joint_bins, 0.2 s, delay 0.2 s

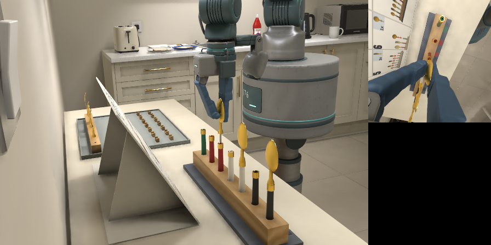R joints -44 43 94 0 42 -46, 457 414 194, 1 0 -100, -100 -1 -1, 8. Torso joints 275. Base. Camera 787 1184 444, -28 -91 -30, -95 31 -4

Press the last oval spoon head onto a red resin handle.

128 129 128 128 127 128 0 128 128 128 128
